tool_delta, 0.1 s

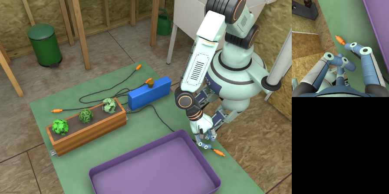R 321 871 490, 57 74 -35, -63 67 40, 31, tips 0 28 103, 18 10 147, -18 11 146. Base. Camera 1723, 3 77 64, 100 -4 0

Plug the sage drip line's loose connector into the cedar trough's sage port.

R500500506500500500501t500500500i500500500m499500499 B500500500
